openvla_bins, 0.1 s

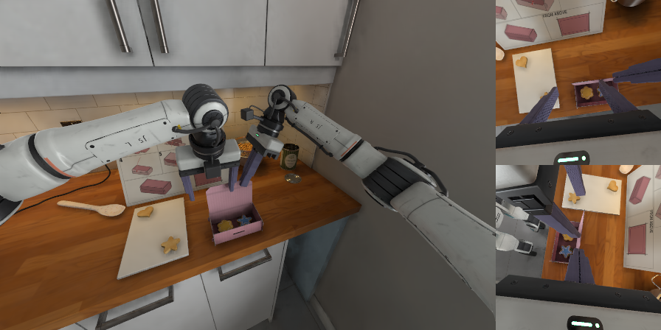R -13 52 515, -39 85 35, -35 -49 80, 1. L -101 73 468, -12 64 76, 94 -18 30, 99. Base. Camera 458, 0 -86 -52

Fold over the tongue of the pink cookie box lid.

128 128 128 127 128 128 81 129 129 124 128 128 128 198 128 128 128
